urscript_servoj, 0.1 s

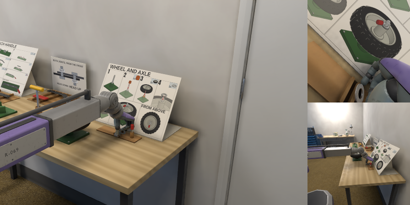R joints 46 89 235 -5 -52 1, 624 -595 804, -5 -5 -100, 69 -73 0, 20, tips 16 20 105, 17 75 105, 6 36 87, -8 32 78, -18 32 71. Torso joints 514. Base. Camera -730 -297 1473, 89 -29 -34, -29 -95 4
servoj([0.8023, 1.5599, 0.235, -0.0800, -0.9142, 0.0180])
rq_move(199)
set_thumb([0.016, 0.020, 0.105])
set_index([0.017, 0.075, 0.105])
set_middle([0.006, 0.036, 0.087])
set_ring([-0.008, 0.032, 0.078])
set_little([-0.018, 0.032, 0.071])
set_torso([0.514])
set_base([0.000, 0.000, 0.0000])

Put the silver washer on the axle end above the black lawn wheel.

servoj([0.8020, 1.5601, 0.235, -0.0809, -0.9140, 0.0190])
rq_move(231)
set_thumb([0.017, 0.029, 0.104])
set_index([0.018, 0.066, 0.105])
set_ring([-0.008, 0.031, 0.077])
